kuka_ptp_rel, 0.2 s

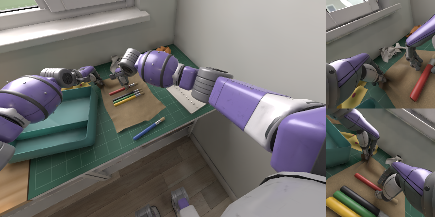R joints 83 16 -65 66 39 -55 37, 654 -26 24, -2 8 -100, 98 22 0, 23, tips 15 29 124, 21 66 125, 4 68 125, -13 68 122. L joints 89 22 -72 51 68 -29 11, 717 87 35, 14 -23 -96, -93 30 -21, 0, tips 20 -42 126, 22 -54 127, 6 -41 122, -13 -47 122. Torso joints 430. Base. Head -23 56. Camera 152 -28 499, 51 -22 -83, -40 -92 0

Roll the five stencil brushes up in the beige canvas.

R: PTP_REL {A1 -0.32, A2 -0.44, A3 -0.04, A4 -0.96, A5 -0.24, A6 0.73, A7 -0.22}
R: GRIP(26.7)
